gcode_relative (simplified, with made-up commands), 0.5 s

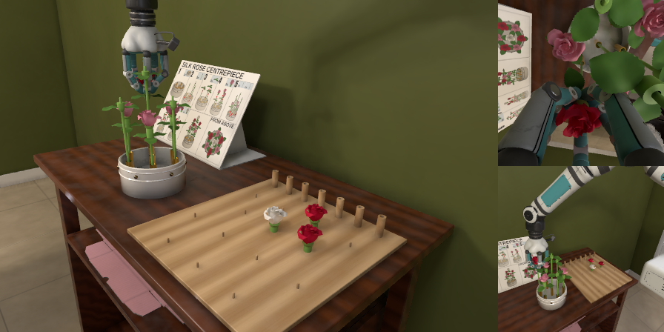R 573 403 244, 1 5 -100, -78 62 3, 8, tips 0 -13 145, 12 -3 145, 6 10 145, -8 9 145, -12 -4 145. Base. Camera 135 -471 418, 63 69 -37, 75 -66 3

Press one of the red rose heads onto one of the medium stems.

G91 G1 X1.5 Y-0.2 Z-2.8 A-5.3 B1.6 C-0.1 S0.0
M100 (thumb) 0.0 -16.0 10.8
M100 (index) 21.3 -7.2 18.6
M100 (middle) 12.9 18.9 18.6
M100 (ring) -13.9 17.9 18.5
M100 (little) -21.8 -7.7 18.4
